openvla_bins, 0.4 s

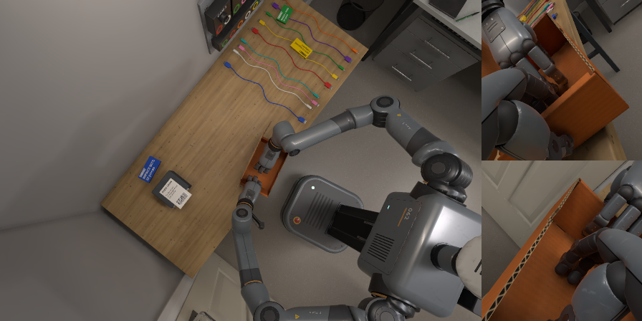R 117 4 1232, -7 5 100, -45 89 -8, 55, tips 16 11 124, 27 83 124, 6 82 124, -16 83 121. L 47 125 1204, -8 -2 100, -43 90 -2, 16, tips 16 -40 122, 26 -72 124, 6 -72 123, -15 -71 121. Base. Camera 2068, 0 -8 -100

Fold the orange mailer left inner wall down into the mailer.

128 128 128 128 128 128 145 128 128 128 128 128 128 128 128 128 128 128 128 128 128 122 128 128 128 0 128 128 128 128 128 128 128 128 128 128 128 128 128 128 128
